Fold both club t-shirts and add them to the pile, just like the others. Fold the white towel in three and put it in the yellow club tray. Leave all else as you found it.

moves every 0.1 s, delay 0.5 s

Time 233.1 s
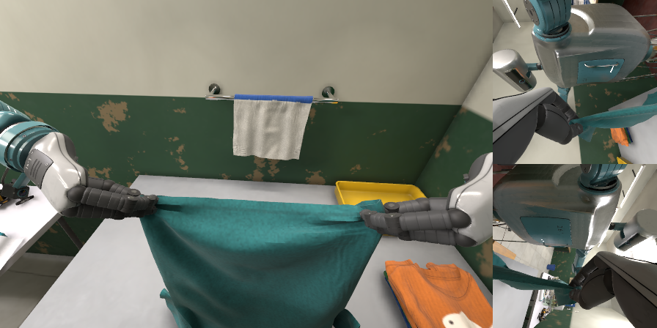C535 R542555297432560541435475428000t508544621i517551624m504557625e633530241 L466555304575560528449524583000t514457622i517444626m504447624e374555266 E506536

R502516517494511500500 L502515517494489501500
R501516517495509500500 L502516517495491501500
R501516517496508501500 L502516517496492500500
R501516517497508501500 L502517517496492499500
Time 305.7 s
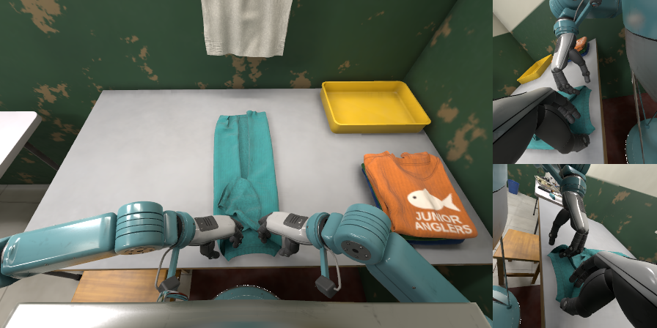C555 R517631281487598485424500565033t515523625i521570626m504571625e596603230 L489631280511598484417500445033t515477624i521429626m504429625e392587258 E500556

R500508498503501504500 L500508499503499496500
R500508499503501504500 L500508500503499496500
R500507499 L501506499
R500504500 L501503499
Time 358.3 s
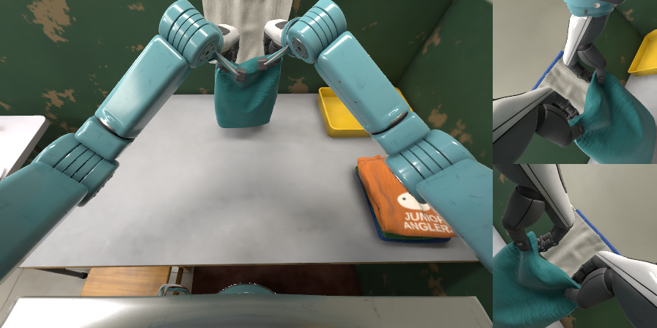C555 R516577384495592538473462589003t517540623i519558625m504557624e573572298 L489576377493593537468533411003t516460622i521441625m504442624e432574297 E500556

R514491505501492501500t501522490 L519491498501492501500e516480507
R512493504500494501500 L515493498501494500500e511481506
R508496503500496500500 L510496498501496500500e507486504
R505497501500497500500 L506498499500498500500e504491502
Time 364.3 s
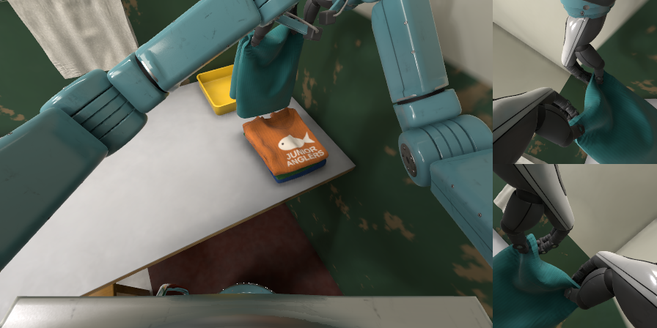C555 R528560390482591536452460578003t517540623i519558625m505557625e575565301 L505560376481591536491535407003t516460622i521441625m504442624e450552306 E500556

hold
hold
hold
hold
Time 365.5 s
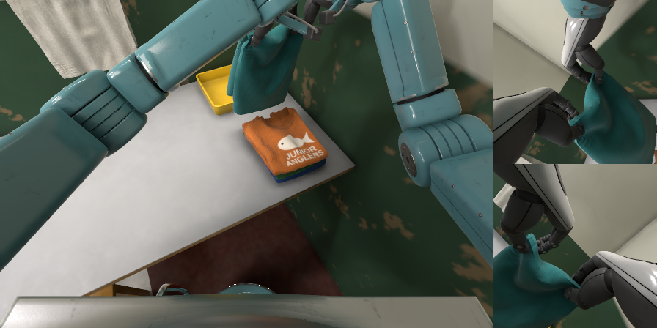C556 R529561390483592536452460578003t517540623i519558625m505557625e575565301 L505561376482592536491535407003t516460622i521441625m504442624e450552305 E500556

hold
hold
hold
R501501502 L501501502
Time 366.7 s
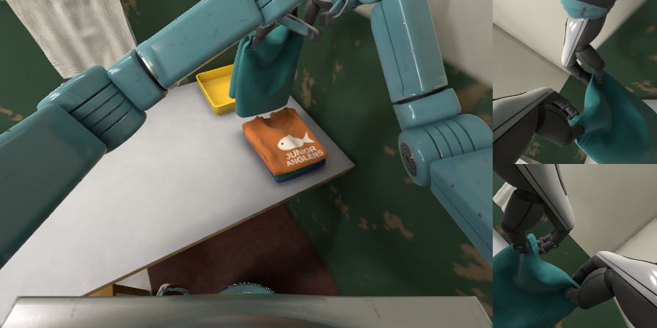C555 R529562392483592536452460578003t517540623i519558625m505557625e575565301 L506562378482592536491535407003t516460622i521441625m504442624e450550306 E500556

R504516494499500499500 L503516495499500499500e496498500
R508514485 L507513486e495499500
R509513480499500500500 L509513480499500499500e496503500
R509513480498500499500 L509513480498500499500e498501500
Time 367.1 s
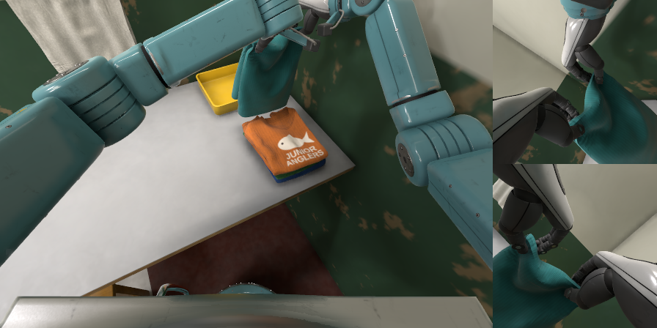C556 R531570398482591537453459578003t517540623i519558625m505557625e573566301 L508570383482591537491535407003t516460622i521441625m504442624e451547306 E500556

R508514482497500499500 L509514482497500499500e500499500
R509515483497500499500 L508514483497500499500e501500500
R508515484497500498500 L508515483496500499500e501500500
R508514484496500498500 L508515483496500498500e501499500
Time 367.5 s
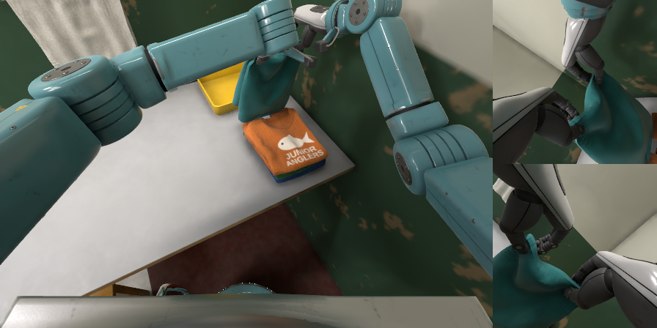C556 R533577394483592536452460578003t517540623i519558625m505557625e577572297 L510577380483592536491535407003t516460622i521441625m504442624e450547306 E500556

R507515484496500499500i501482493 L508515484497500498500e501502499
R508515484497500499500 L508515484497500499500
R507516485497500498500 L508516484496500499500
R507517485496500498500t500523490 L507516485496500499500
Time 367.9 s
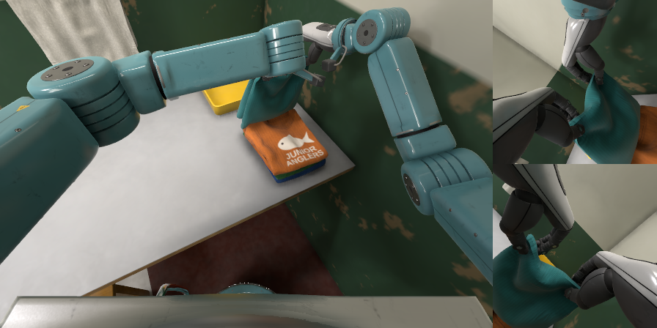C556 R536582387484593533452463580003t517540623i519558625m505557625e581577293 L513582373484593533492532406003t516460622i521441625m504442624e450547306 E500556

R507517485496500499500 L506516486497500498500
R507517486497500499500 L507517486497500498500
R507517486497499498500m500492496 L507517486497500499500
R506518486496499498500i497482492 L506518486497500499500
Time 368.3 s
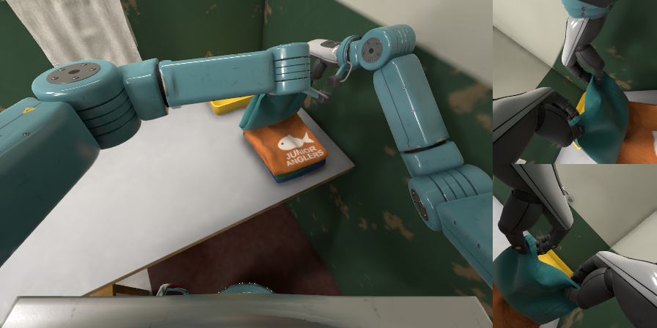C555 R540589380486595529451468581003t518540623i522558625m505557625e585581288 L516589366486595529492528404003t516460622i521441625m504442624e451548306 E500556

R505518487496500499500t500524489 L506518487497500499500
R505516489497500499500 L505516489497500498500t502479491
R504513491498500499500 L504513491
R503509494498500499500 L502509494498500499500
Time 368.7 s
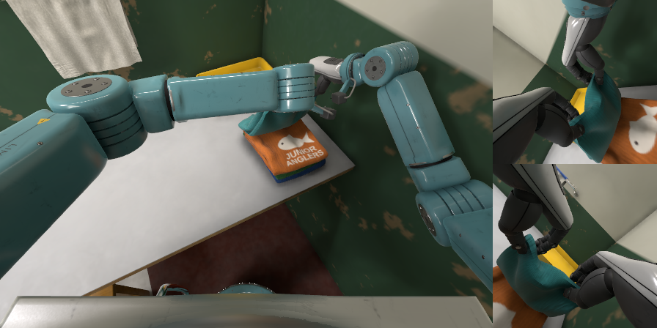C555 R543596374488596524451473583003t518540623i523558625m505557625e588585283 L520596360489596524493523403003t516460622i521441625m504442624e452553305 E500556

R502506496 L502505496m501507497
hold
L500501499
Li499517493
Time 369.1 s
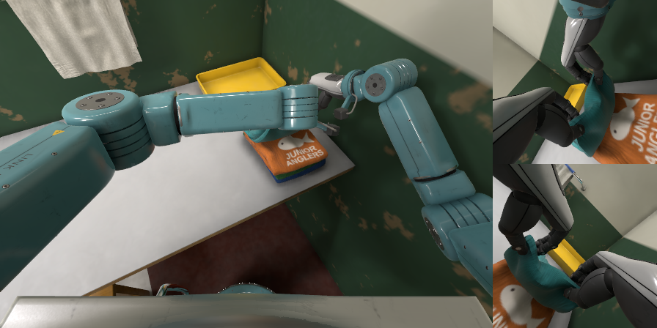C555 R546604368490598519450478584003t518540623i522558625m504557625e591588278 L522604354491598520494519402003t516460622i521441625m504442624e453557303 E500556

hold
hold
hold
R500503499 L501503499
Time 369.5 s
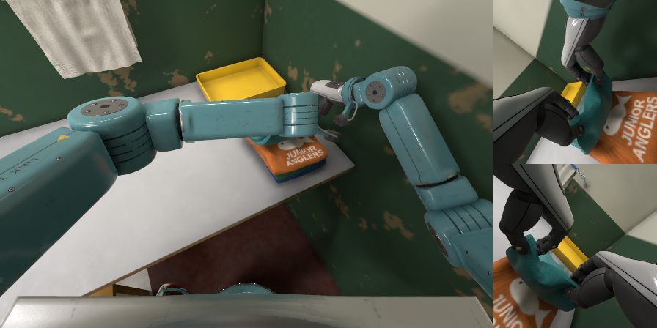C555 R547607366491598518449480584003t518540623i522558625m504557624e592589277 L523606352492598518494517402003t517460622i521441625m504442624e454559303 E500556

R501506497499500499500 L501507498499500500500
R502511495498500499500 L502511496498501499500
R503514494497500499500 L503513494497501499500
R503515493497500499500 L503514493497500499500
R504514493497500499500 L504514492497500499500
R504513492498500498500 L504514492497500498500
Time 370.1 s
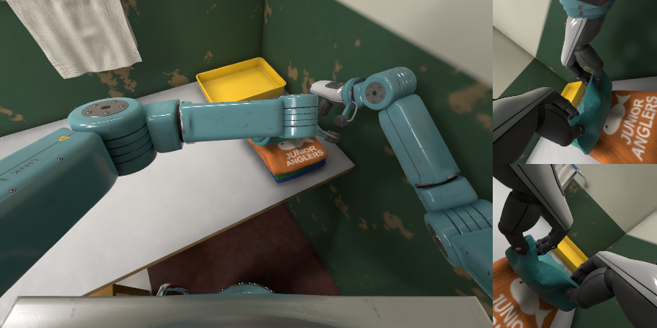C555 R547608366491598518449481584003t518540623i522558625m504557624e592589276 L523608351492598518494517402003t517460622i521441625m504442624e454559303 E500556

R504513492497500498500 L504514492497500498500
R504513491497500499500 L504513492497500499500
R505513491497500499500 L505512491497500499500
R505512490497500499500 L505512490497500499500
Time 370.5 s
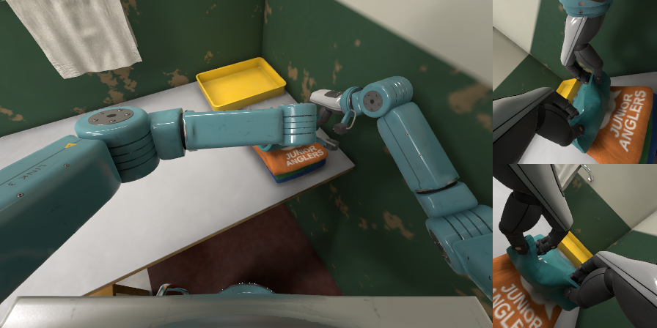C555 R548613363493599514449485585003t518540623i522558625m504557624e593590274 L524613349493599514494513401003t517460622i521441625m504442624e454562302 E500556

R504511490497500498500 L504511490498500498500
R503509492 L503509492498500498500m500507497
R503506495498500499500 L503507494
R502503497 L502503497499500500500
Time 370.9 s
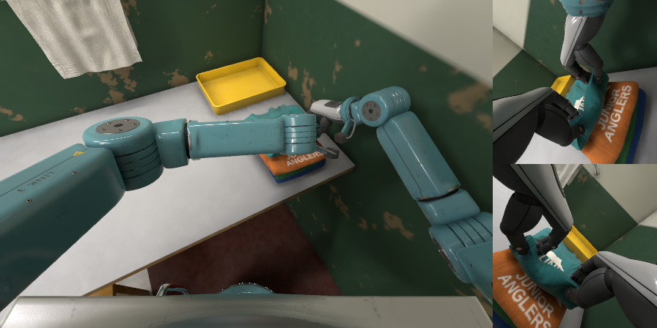C556 R550619359495599510449489585003t518540623i522557625m504557624e594591272 L526619345495599509494509401003t517460622i521441625m504442624e455566300 E500556

hold
hold
hold
hold
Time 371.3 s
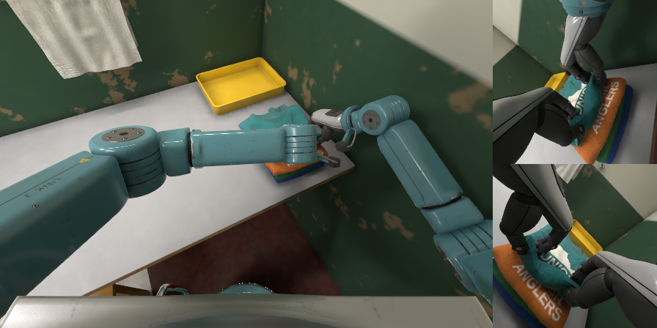C555 R552623355497600506449493586003t518540623i522557625m504557624e595592269 L528623341497600506494506400003t517460622i521441625m504443624e456569298 E500556

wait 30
Rt500518492i498487495m500495498 Lt501484493i499513495m500504498
Rt498502498i499500498m500505500 Lt499500499i499501499m500495500
Rt497486501i499512500m500513501 Lt499515502i500489500m500487501
Rt497482501i500515500m500514500 Lt499519502i500486500m500486501
Rt498480501i500515501m500512501 Lt499519502i500486501m500488501
Rt499490500i500507500m500506500 Lt499509500i500494500m500495500
Rt500497500i500501500 Li500499500
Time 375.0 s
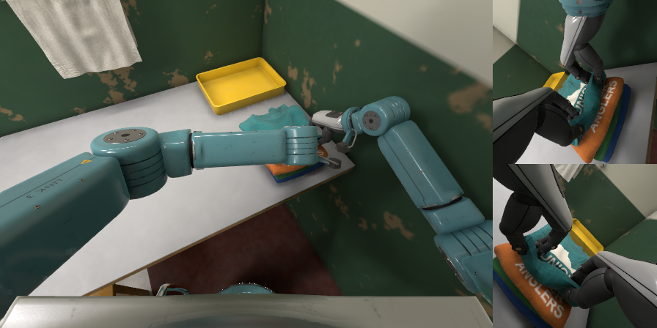C555 R552624355498600505449494586003t518539623i521558625m504557624e596592269 L528624341497600505494505400004t517460622i521441625m504442624e456569298 E500556

Ri500499500 Lt500499500
hold
hold
R500499500 L500499500
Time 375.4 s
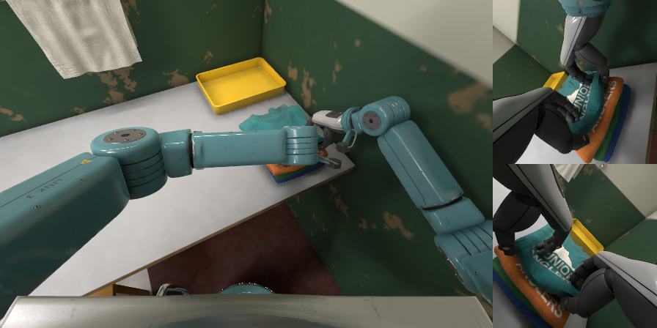C555 R552624355498600505449494586038t515520624i521574625m504572625e596592269 L528624341497600505494505400038t515480625i521426625m504427625e456569298 E500556

R500498500
R500498500 L500498500
R500498500 L500498500
R500498500 L500498500
R500498500 L500497500
R500497500 L500497500
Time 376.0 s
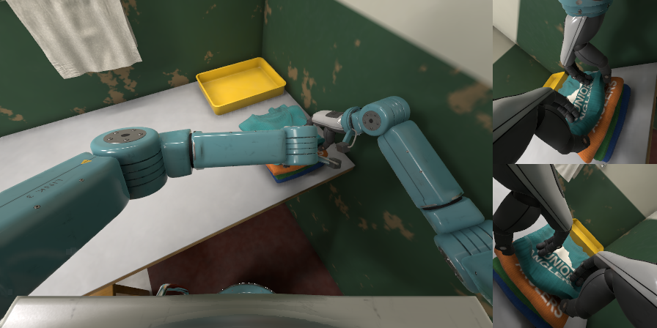C555 R552624355498600505449494586037t515521624i521573625m504573625e596592269 L528624341497600505494505400037t515479624i521427625m504427625e456569298 E500556

R500497500 L500497500
R501498499 L500498498
R503499496499500500500 L501499495499500499500
R505500492498500499500 L503500492498500499500
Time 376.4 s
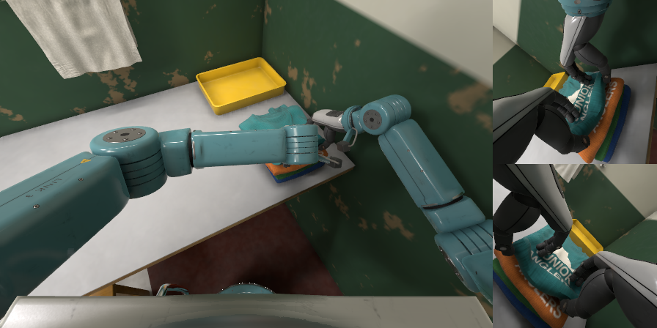C555 R552623355498600505449494586037t515521624i521573625m504573625e596592269 L528623341497600505494505400037t515479624i521427625m504427625e456569298 E500556

R506500489497500499500 L505500488497500499500
R507501487497500499500 L506500486497500499500e503500500
R507501487 L507501486498500499500e503500500
R506501487499500499500 L507501486
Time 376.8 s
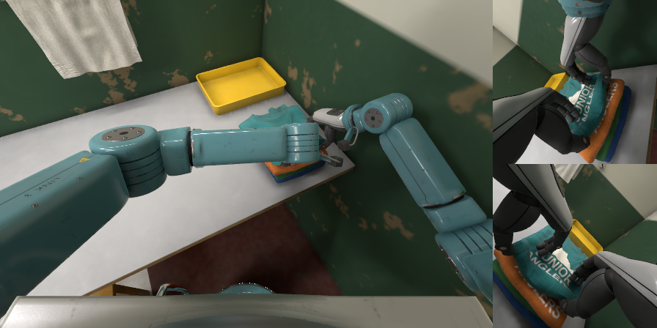C556 R552622354498600505449494586037t515521624i521573625m504573625e596592269 L529622340497600505494505400037t515479624i521427625m504427625e456568298 E500556

R506501486 L507501486499500500500
R507501486499500500500 L507501486
R507501486 L507501486499500500500
R507501486 L507501486
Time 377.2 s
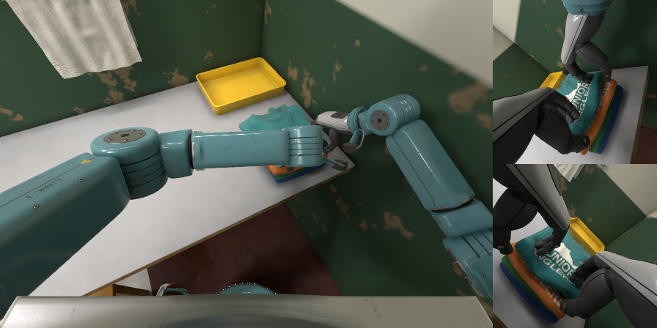C555 R555622350499600502449498586037t515521624i521573625m504573625e599592267 L530622336499600502494502400037t515479624i521427625m504427625e456569298 E500556

R506501486 L506501486
R506500488 L505500488
R504500491 L504500491
R502500495 L503500495
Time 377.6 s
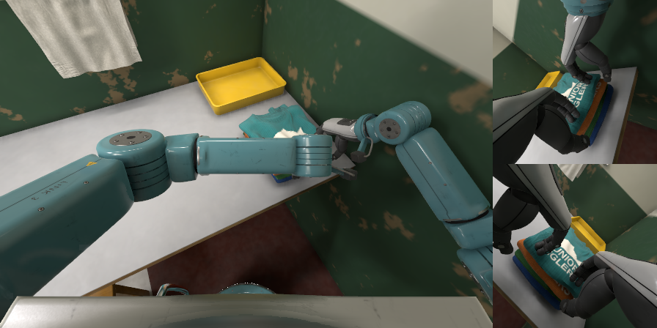C555 R557622344500600501449499586037t515521624i521573625m504573625e602592262 L533622330500600501494500400037t515479624i521427625m504427625e459570297 E500556

hold
hold
R499497499 L498497499
R498493498 L494493499501501500500
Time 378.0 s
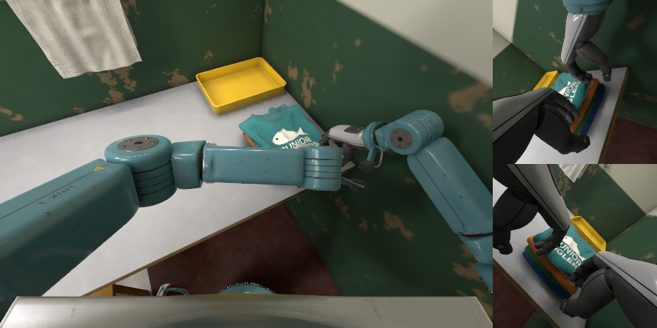C555 R560622338500600501449499586037t515521624i521573625m504573625e606591256 L536622324500600500494500400037t515479624i521427625m504427625e461571296 E500556

R496487496501501500500 L489487498
R493482494502502501500 L484482497502502501500e484492508
R490478493502502501500 L479478496502503501500e479490510
R487478493502502501500 L474478496503502501500e475491509
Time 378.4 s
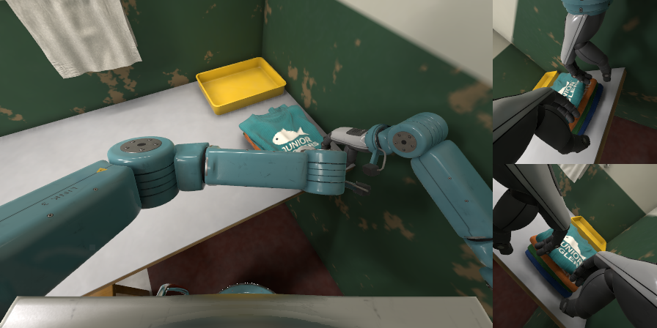C555 R561622337500600501449499586037t515521624i521573625m504573625e607591255 L537622322500600500494500400037t515479624i521427625m504427625e462571295 E500556

R483481494502502502500 L470481497503502502500e473492508
R480484495503502503500 L468485498503503502500
R478487497503502503500 L465487500503503502500
R477488497503502502500 L463488503503502503500
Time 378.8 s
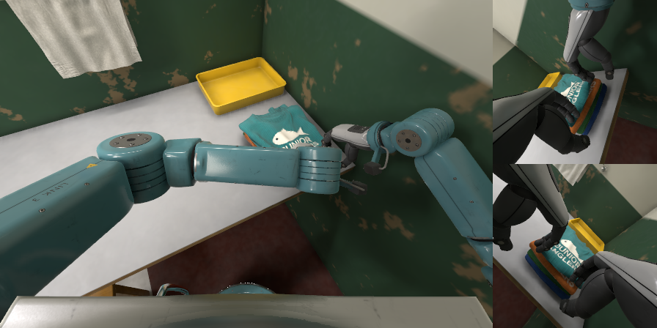C555 R558616335499600502450497587037t515521624i521573625m504573625e607591256 L531616321499600503491502400037t515479624i521427625m504427625e454569299 E500556

R476490497503502502500 L462491505502502503500
R475492497502501503500 L461493505502502502500e461490499
R475494498502501503500 L461494506503502502500e460489497
R475497498502502503500 L463496506504503502500e461491494
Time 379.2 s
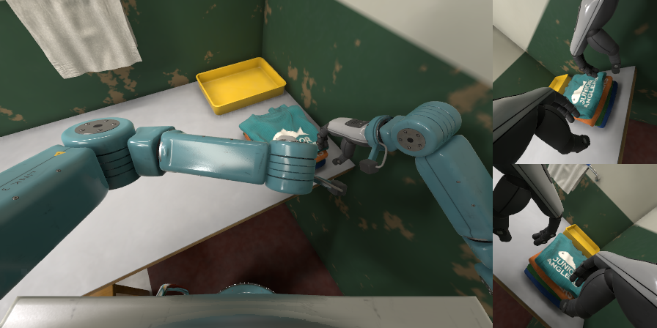C555 R552609333496600506453493588037t515521624i521573625m504573625e605592257 L520609320498600507488506401037t515479624i521427625m504427625e445566301 E500556

R476499498502502503500 L463499507504503501500e461494491
R477498499502502503500 L463499508504502501500e461493488
R477498499502502503500 L464499508503502501500e462491486
R477499499502502503500 L464499509503502501500
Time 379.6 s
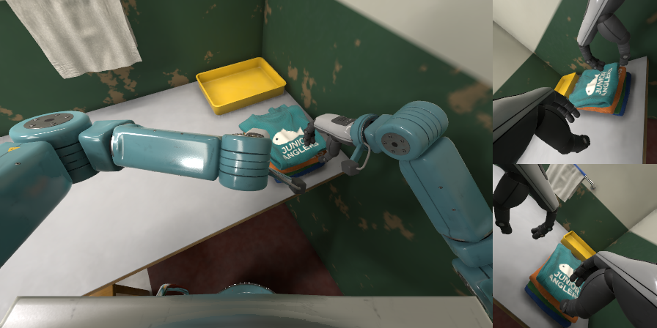C556 R542604332493599510456488589037t515521624i521573625m504573625e600595260 L504604322495599511484510402037t515479624i521427625m504427625e429564301 E500556

R477500500502502502500 L463500510504502500500
R476499501502502502500 L463500511504502500500
R476499500501502503500 L464500511504502501500
R477500500501502503500 L464499512504502501500
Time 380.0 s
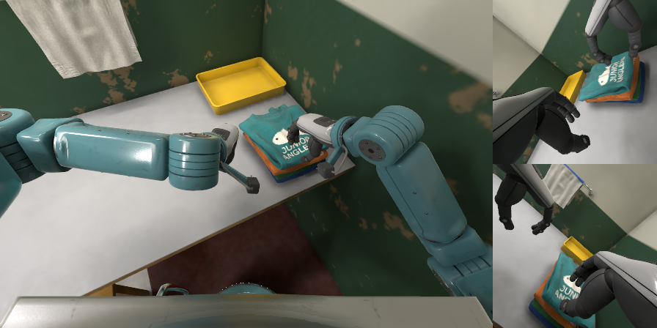C556 R531603331489599513459483590037t515521624i521573625m504573625e592598262 L487603325494598517480516403037t515479624i521427625m504427625e412560297 E500556

R477500501502502503500 L464500513504502500500e470487474
R477499502502502503500 L463500515504502500500
R477500502502502502500 L463500516504502501500
R477500502502502502500e487500505 L465500516504502501500
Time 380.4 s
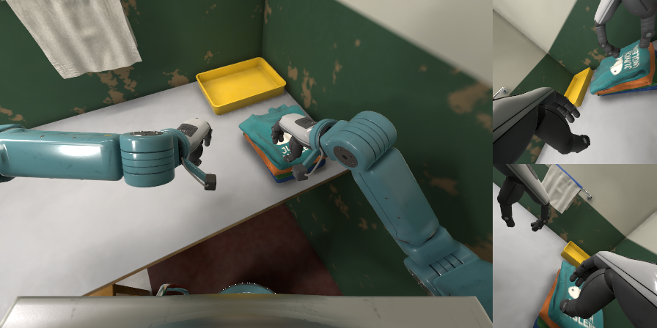C556 R521603331486598516462479590037t515521624i521573625m504573625e584601263 L472603329494597523477521405037t515479624i521427625m504427625e395557289 E500556

R480500502502501502500e495496509 L470500514503501500500
R484500502501501502500e500494510 L475500512503501500500
R489500501501501502500e502495509 L482500509
R493500501e503496506 L489500505501501500500
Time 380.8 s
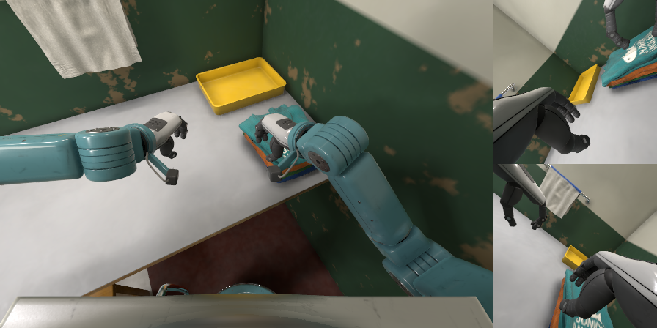C555 R511602332482597519466476591037t515521624i521573625m504573625e576603264 L456603335494596529474526407037t515479624i521427625m504427625e382552277 E500556

Re502498503 L495500502
hold
L500500500
hold
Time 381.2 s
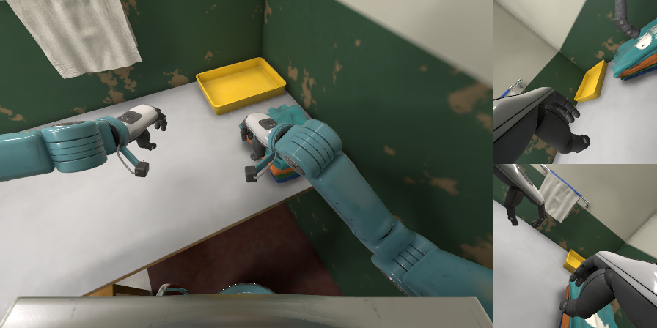C556 R502602333480596521469473591037t515521624i521573625m504573625e572602267 L443603342494594534472531409037t515479624i521427625m504427625e376549268 E500556

B500501501
B503503508
B507508522
B511514537
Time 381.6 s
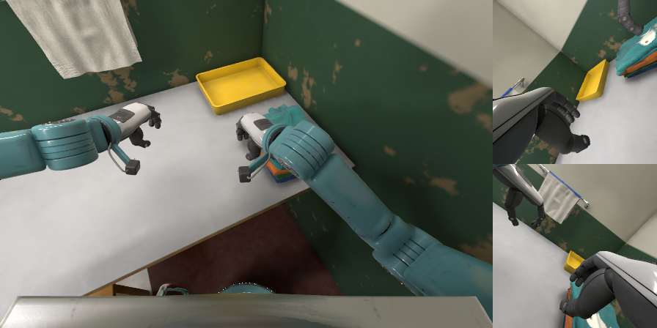C555 R500602333479595522470472591037t515521624i521573625m504573625e573601269 L440603343494594535471532410037t515479624i521427625m504427625e374548266 E500556

B514520550
B517524560
B519526566
B520526568
B519525566
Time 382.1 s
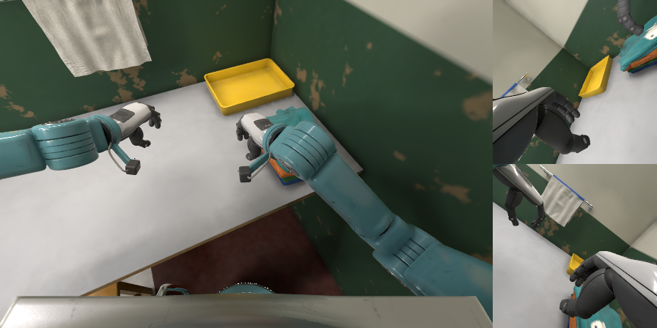C555 R500602333479595522470472591037t515521624i521573625m504573625e574601267 L440602343494594535471532410037t515479624i521427625m504427625e375548268 E500556

B517524561
B514520552
B511515540
B508510526
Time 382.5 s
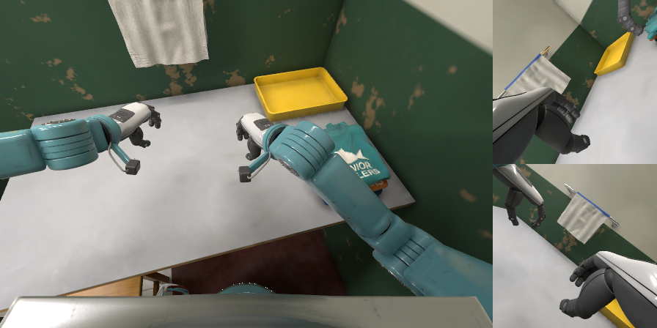C556 R500602333479595522470472591037t515521624i521573625m504573625e576601266 L440603343494594535471532410037t515479624i521427625m504427625e377548268 E500556

B503504511
hold
hold
hold
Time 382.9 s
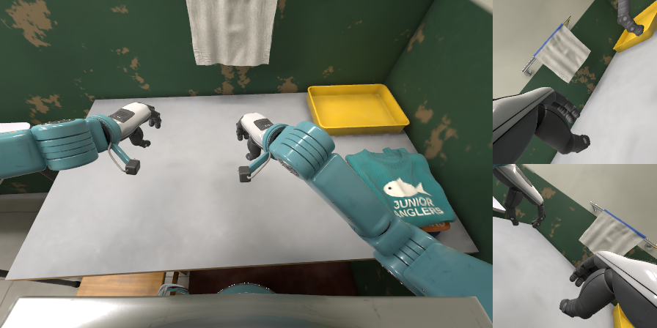C556 R500602333479595522470472591037t515521624i521573625m504573625e574601269 L440603343495594535471532410037t515479624i521427625m504427625e375548266 E500556

hold
hold
hold
hold
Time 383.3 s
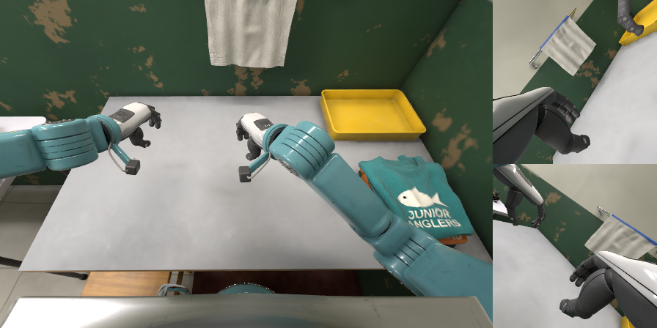C555 R500602333479595522470472591037t515521624i521573625m504573625e573601269 L440602343494594535471532410037t515479624i521427625m504427625e374548266 E500556

Le500507497
Le500515494
Le501518493
Le501519492
Le502520492
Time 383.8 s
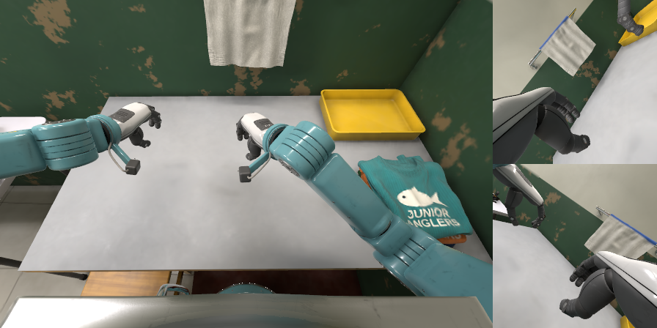C555 R500602333479595522470472591037t515521624i521573625m504573625e573601269 L440602343494594535471532410037t515479624i521427625m504427625e374548266 E500556

Le503521492
Le504521492
Le506522492
Le507523491
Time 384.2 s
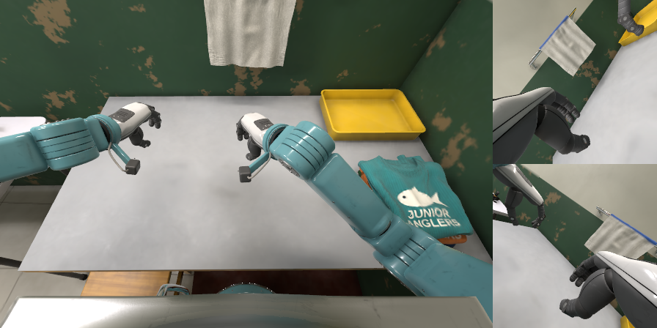C556 R500602333479595522470472591037t515521624i521573625m504573625e573601269 L440602343494594535471532410037t515479624i521427625m504427625e375553264 E500556

Le509525491
Le511527491
Le513529490
Le516530490
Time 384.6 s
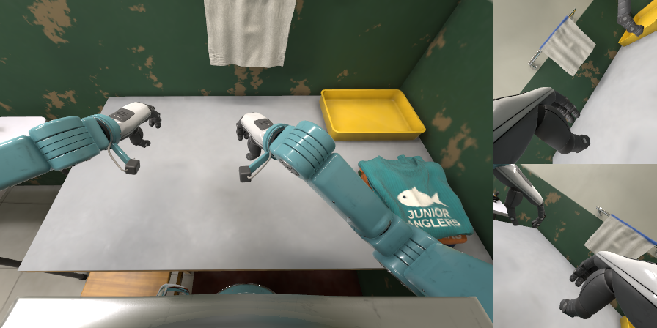C556 R500602333479595522470472591037t515521624i521573625m504573625e573601269 L440602343494594535471532410037t515479624i521427625m504427625e376561261 E500556

Le520531490
Le521528491
hold
hold
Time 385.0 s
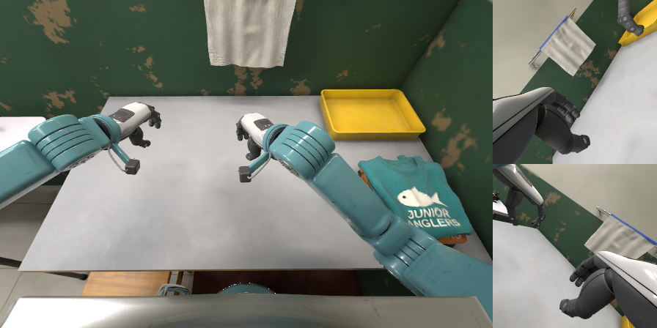C555 R500602333479595522470472591037t515521624i521573625m504573625e573601269 L440602343495594535471532410037t515479624i521427625m504427625e379572257 E500556

hold
R501500501500500501500 L501499501500500499500
R502499503500500502500 L501499502500500498500
R503498505499501504500 L501498504500500496500
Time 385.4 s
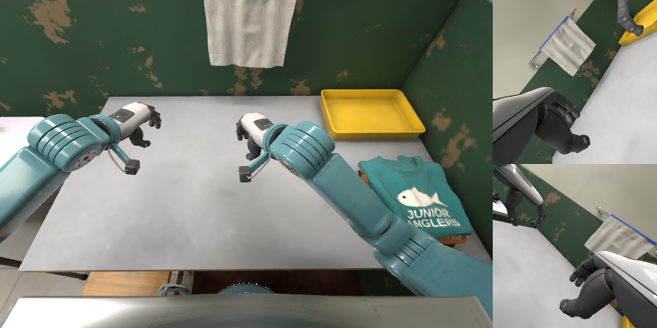C555 R500602333479595522470472591037t515521624i521573625m504573625e573601269 L440603343495594535471532410037t515479624i521427625m504427625e387585253 E500556

R505497507499501506500 L501497507499499493500
R507496510499501508500 L502496509499499491500
R508496512498502509500 L503495511499499489500t500499500i500499500
R510495515498502511500m500499500 L503494513498499487500i500501500m500501500
R511494516498502513500 L503493514498499485500
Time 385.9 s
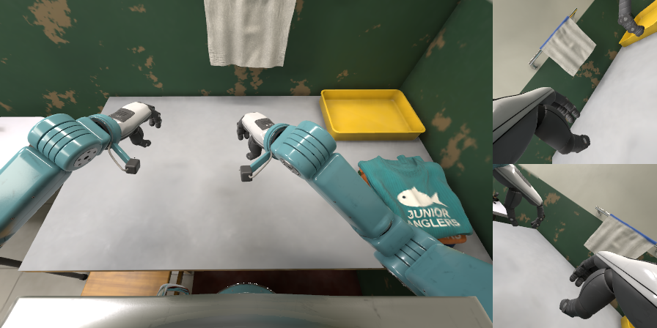C555 R501602334477595522470472591037t515521624i521573625m504573625e574601269 L440602343496594535471532410037t515479624i521427625m504427625e388586253 E500556

R511494517498502513500 L504493515498499485500i500501500
R511494517498502513500m500501500 L504493515498498485500i500499500m500499500
R511494517498503514500t501504500i500497500m500499500 L504493515499498485500i500500501m500500501
R512494517499503514500t501500500i501500500m500501500 L504494515499499484500
